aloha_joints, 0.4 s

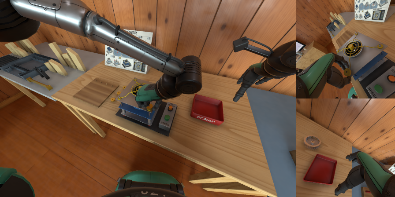R joints 81 81 -61 132 -120 96 -100, 441 -323 220, 0 0 -100, 82 -57 0, 96, tips 15 -12 123, 21 106 124, 4 106 125, -13 107 122, -28 104 102. L joints 127 8 -112 112 98 -99 158, 383 19 167, 0 0 -100, -46 -89 0, 26, tips 14 -26 124, 25 -66 125, 6 -67 125, -10 -43 56, -22 -42 51. Torso joints 238. Base. Head 4 41. Camera 140 5 487, 66 5 -75, 7 -100 -1
[2.220, 0.146, -1.956, 1.956, 1.716, -1.727, 2.753, 0.27, 0.014, -0.026, 0.124, 0.025, -0.066, 0.125, 0.006, -0.067, 0.125, -0.010, -0.043, 0.056, -0.022, -0.042, 0.051, 1.418, 1.411, -1.069, 2.296, -2.102, 1.681, -1.751, 1.00, 0.015, -0.012, 0.123, 0.021, 0.106, 0.124, 0.004, 0.106, 0.125, -0.013, 0.107, 0.122, -0.028, 0.104, 0.102, 0.238, 0.000, 0.000, 0.000, 0.070, 0.717]

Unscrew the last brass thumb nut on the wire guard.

[2.298, 0.383, -2.001, 2.282, 1.299, -1.404, 2.161, 0.34, 0.015, -0.023, 0.124, 0.024, -0.070, 0.125, 0.006, -0.070, 0.125, -0.010, -0.041, 0.064, -0.022, -0.040, 0.056, 1.416, 1.410, -1.071, 2.295, -2.104, 1.680, -1.750, 1.00, 0.015, -0.012, 0.123, 0.021, 0.106, 0.124, 0.004, 0.106, 0.125, -0.013, 0.107, 0.122, -0.028, 0.104, 0.102, 0.239, 0.000, 0.000, 0.000, 0.070, 0.716]
